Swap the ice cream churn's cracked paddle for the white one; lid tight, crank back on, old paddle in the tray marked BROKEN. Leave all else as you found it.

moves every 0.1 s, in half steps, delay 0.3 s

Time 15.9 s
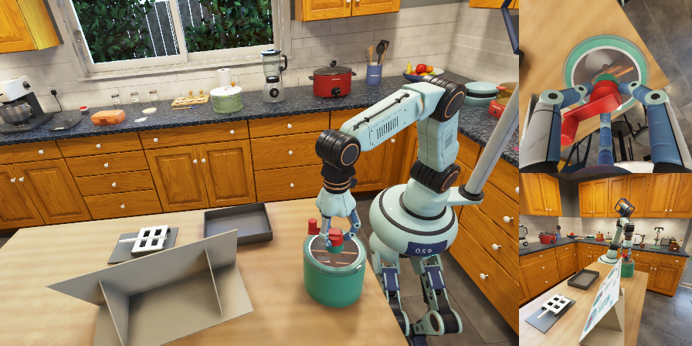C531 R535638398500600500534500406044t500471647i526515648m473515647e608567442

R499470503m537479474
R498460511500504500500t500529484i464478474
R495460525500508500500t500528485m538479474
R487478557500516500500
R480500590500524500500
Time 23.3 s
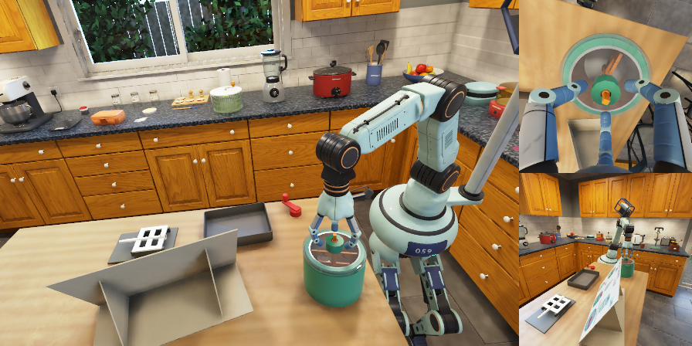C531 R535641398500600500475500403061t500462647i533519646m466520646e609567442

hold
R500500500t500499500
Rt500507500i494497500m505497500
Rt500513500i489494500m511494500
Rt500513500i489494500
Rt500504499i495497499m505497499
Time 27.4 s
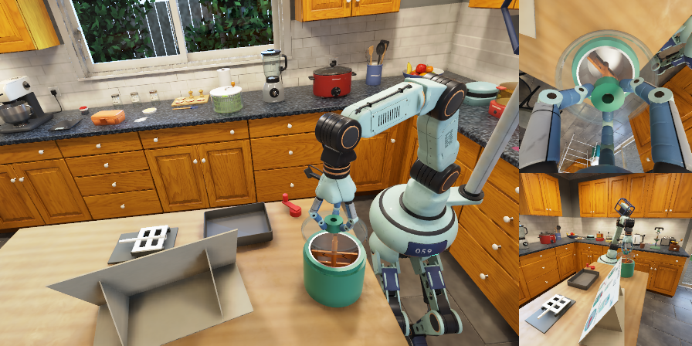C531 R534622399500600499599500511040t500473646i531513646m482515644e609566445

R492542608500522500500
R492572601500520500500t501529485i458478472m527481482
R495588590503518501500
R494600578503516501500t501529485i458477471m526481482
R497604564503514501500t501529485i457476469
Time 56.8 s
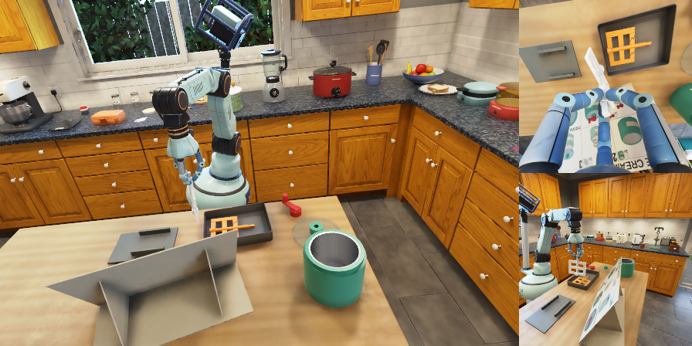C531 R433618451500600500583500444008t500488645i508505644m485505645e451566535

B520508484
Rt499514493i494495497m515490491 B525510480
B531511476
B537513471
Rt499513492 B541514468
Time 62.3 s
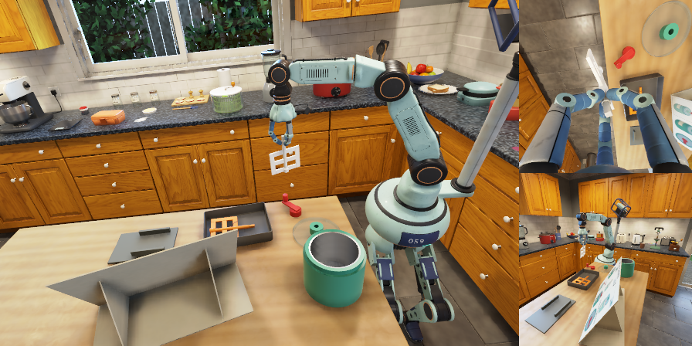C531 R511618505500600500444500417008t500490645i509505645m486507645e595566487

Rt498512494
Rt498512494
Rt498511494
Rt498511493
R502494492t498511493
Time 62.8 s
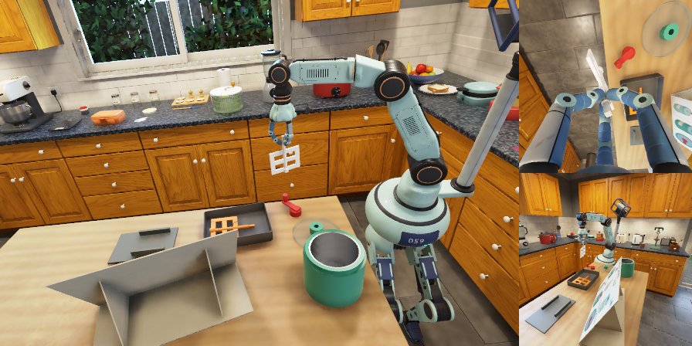C531 R511618505500600500444500417008t500490645i509505645m486507645e595566487

R508474468499500503500t498511493
R517458438499498506500t498511494
R525458407497498507500t498511494
R529464387494498506500t498511494
R531470376494498506500t498511494
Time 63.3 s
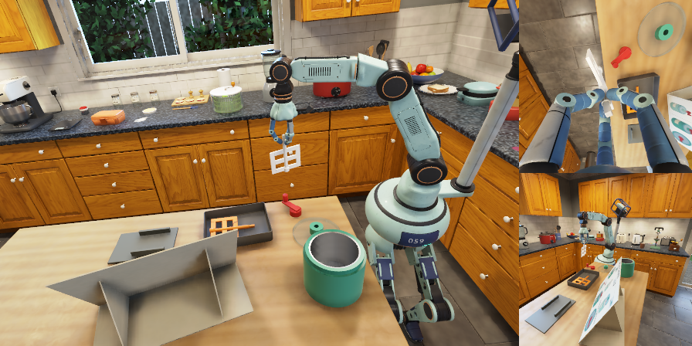C531 R512614500498600500444499417008t500490645i509505645m486507645e597565486

R531476374493498504500t498511494
R533480373493498504500t498511494
R531484374493500504500t498511494
R530488372491498504500t498511494
R531490374489498502500t498511494
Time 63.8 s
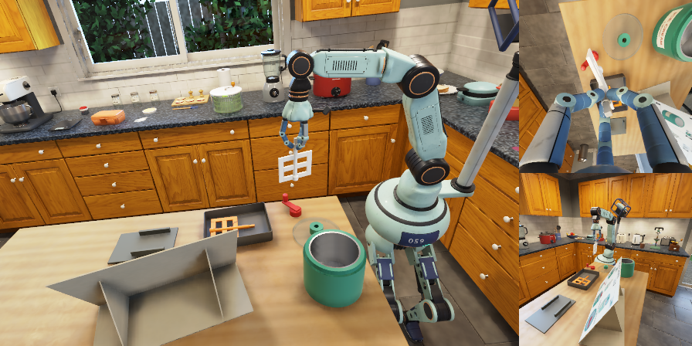C531 R520606468493600496446492416008t500490645i509505645m486507645e609561476

R532492371489498502500t498511494
R532498371488498501500t498511494m516489489
R530504375487498502500t498511494
R526508384487498502500t498511494i493498496
R524512402487498499500t498511494m516489490
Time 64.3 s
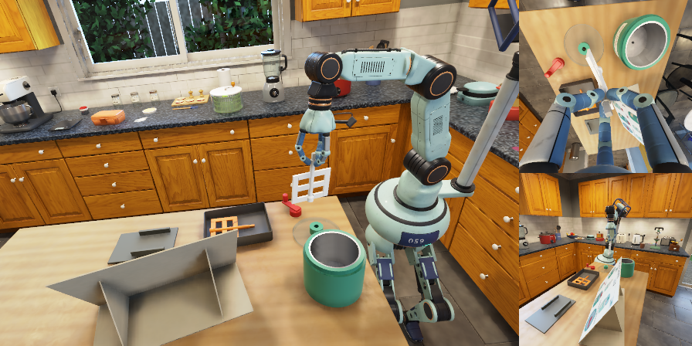C531 R529603433489599489448485416008t500490645i509505645m486507645e615561468

R519518423489498498500t498511494
R510522450t498511494
R506520472496500501500t498511494
R503512486t498511494
R501506494t498511494
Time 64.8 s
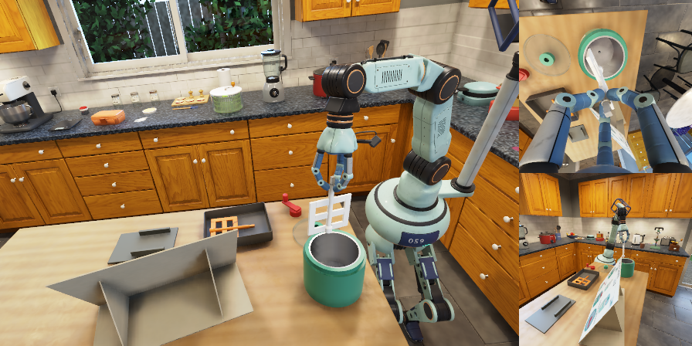C531 R535606405490597479449477417008t500490645i509505645m486507645e615562462

Rt498511494i493499497
Rt498511494
Rt498511494
Rt498511494
R502500499t498511494i493498497
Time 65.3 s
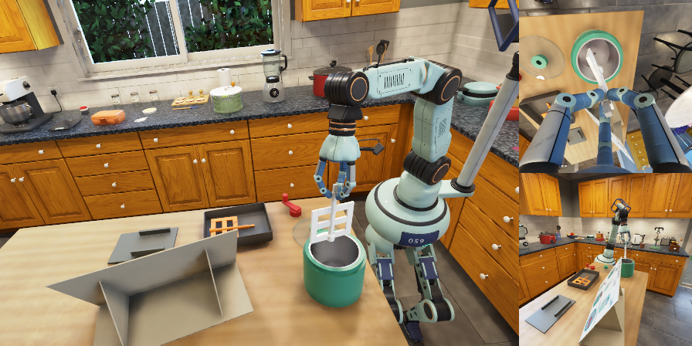C531 R536609403489597478449475418008t500490645i509506645m486507645e616563461

R509506492502500503500t498511494
R514510486504500507500t498511494
R519512485506500508500t498511494
R516512487506502508500t498511494
R509516492t498511494
R503518498t498511494m516489489
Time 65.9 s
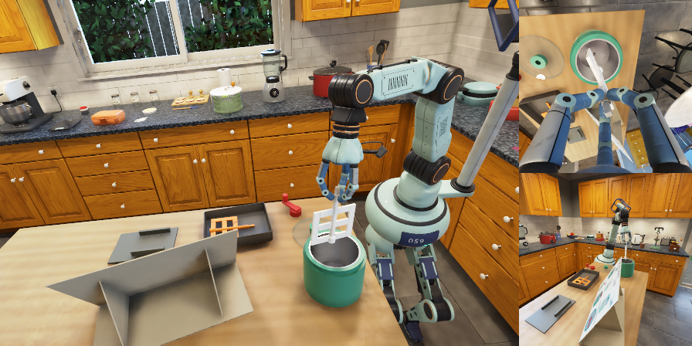C531 R538610401486597480450476417008t500490645i509506645m486507645e619562461

R500518500t498511494
R501514502t498511494
R507512503t498511494
R509510503t498511494
R508508502t498511494
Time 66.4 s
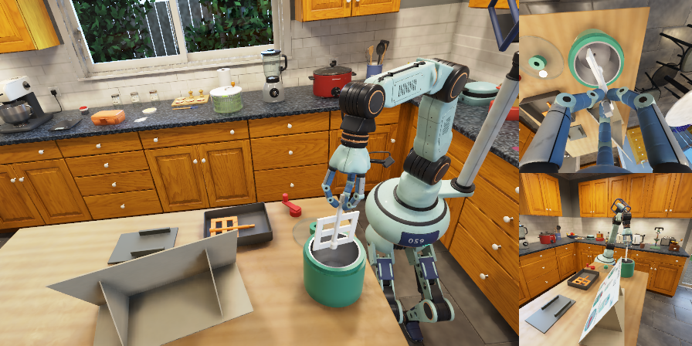C531 R539615399483597482450476417008t500490645i509506645m486507645e620561461

R503510501501500497500t498511494
R492514498503500493500t498511494m516490490
R482522495503500491500t498511494
R478530493504500488500t498511494
R480540492506500487500t498511494
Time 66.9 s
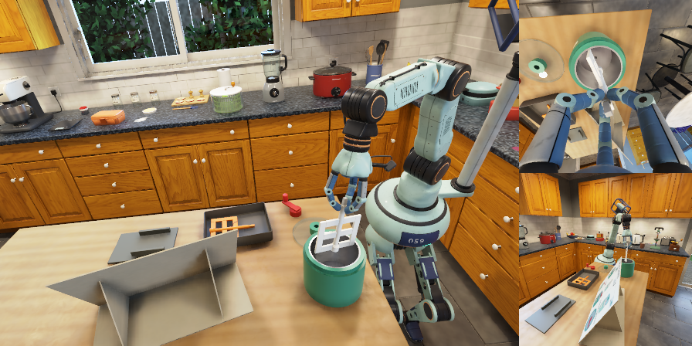C531 R541617400484597482450476417008t500490645i509506645m486507644e621561462

R484554494505500489500t498511494
R491562497502500492500t498511494
R496562501t498511494
R498550501t498511494
R500530500t498511494
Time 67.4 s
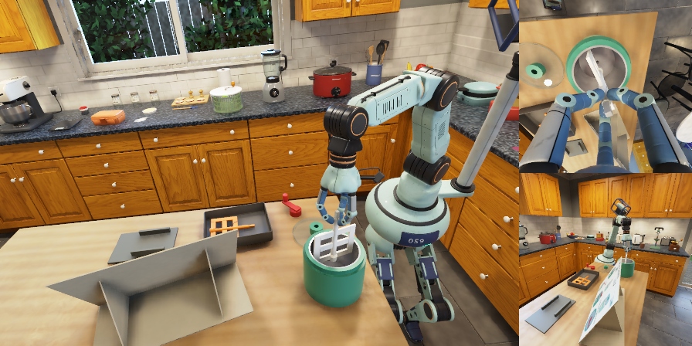C531 R536627398494599486448485416008t500490645i509506645m486507645e612566456

R499514498t498511495
Rt498511495
Rt498511494
Rt498511494
Rt498510494
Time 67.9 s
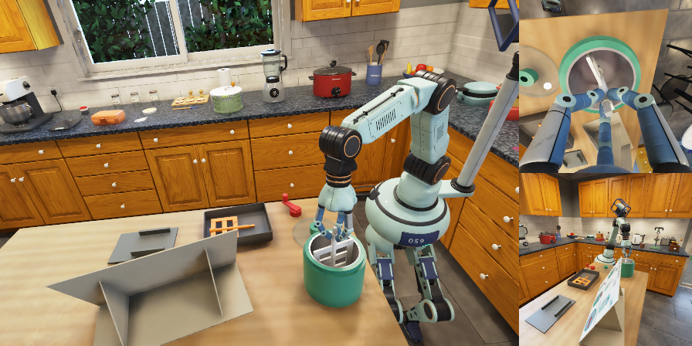C531 R536638398496599486447486416008t500490645i509506645m486507645e610567455

R501500502t498510494
R503504501t498510494
R504508499501500497500t498510494
R503510501t498510494
R500512500t498510494
R500510500t498510494
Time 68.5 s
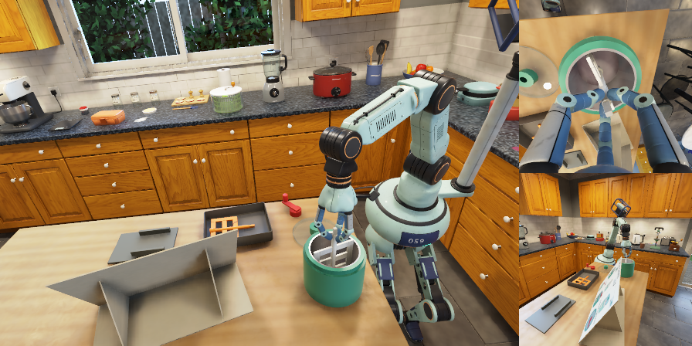C531 R536639398496599486447486416008t500490645i510506645m486507645e610567455

R500510500t498510494
R500510500t498510494m516489489
R500510500t498510494
R500510500t498510494
R500510500t498510495i492499497m516489490
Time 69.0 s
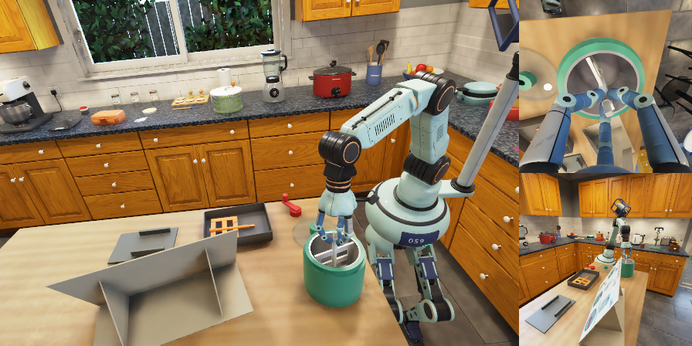C531 R536642398497599486447487416008t500490645i510506645m487507645e609568455

Rt498510495
Rt498510495
R500500500t498510494
Rt498510494
Rt498510494
Rt498510495
Rt498510495
Rt498510495
Rt499505497i496499498m508494495
Rt500500499i499500500m501500500
Rt500498500i502501500m498501500
Rt500496500i504502500m497502500
Rt500487500i511507500m491505500
Rt500474501i522513501m478513501
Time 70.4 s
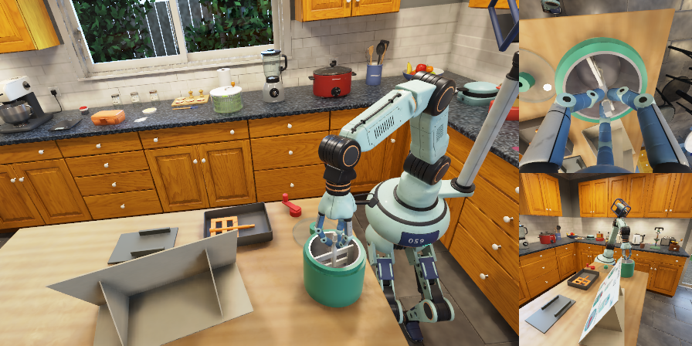C531 R536644398497599486447487416011t500488645i510506646m485508645e609568454

Rt500472501i525514501m477514501
Rt500480501m485509501
hold
Ri504502500
hold
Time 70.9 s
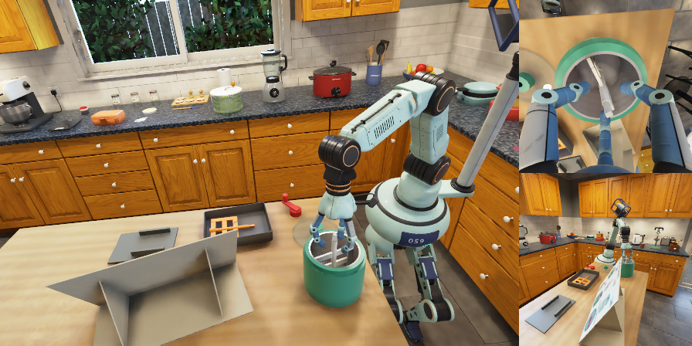C531 R536644398497599486447487416060t500462646i531518647m465520646e609568454

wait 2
R500498500
R500488500
R500472500
R501452504500502500500
R499432513500504500500
R494436542503508498500
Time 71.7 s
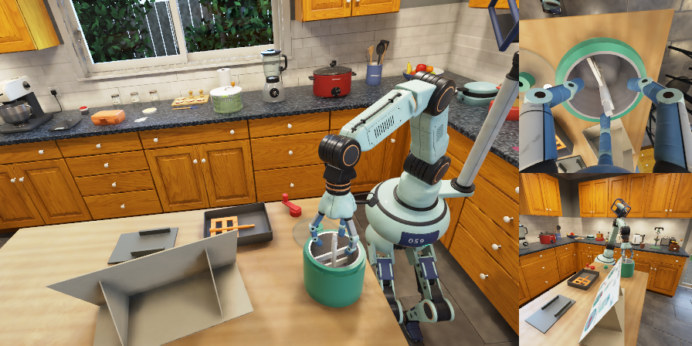C531 R536642398497599486447487416071t500457647i538522646m462521646e609567455

R488454583508516497500
R483488612509520499500
R482520622508520497500
R483548619509520496500
R483564612509518496500
